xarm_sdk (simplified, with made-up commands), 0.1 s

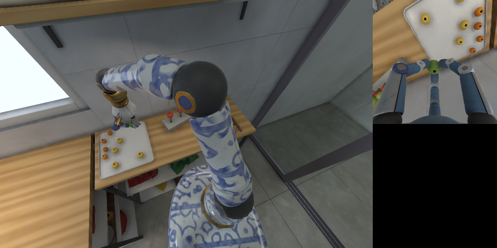R 409 361 182, 7 7 -100, 63 77 10, 24, tips 0 -20 146, 16 9 146, -19 10 146. Base. Camera 13 144 698, 58 -6 -81, -10 -99 0
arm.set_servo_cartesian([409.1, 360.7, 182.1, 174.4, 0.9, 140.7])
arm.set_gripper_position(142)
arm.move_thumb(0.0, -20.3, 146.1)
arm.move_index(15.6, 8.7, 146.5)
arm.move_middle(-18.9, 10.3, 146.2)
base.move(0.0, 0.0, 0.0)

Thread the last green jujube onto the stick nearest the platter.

arm.set_servo_cartesian([436.4, 320.7, 204.4, 174.6, 1.0, 142.3])
arm.set_gripper_position(53)
arm.move_thumb(0.0, -14.3, 143.7)
arm.move_index(7.5, 4.3, 142.5)
arm.move_middle(-10.3, 6.0, 142.7)
base.move(-0.1, 0.1, 0.0)
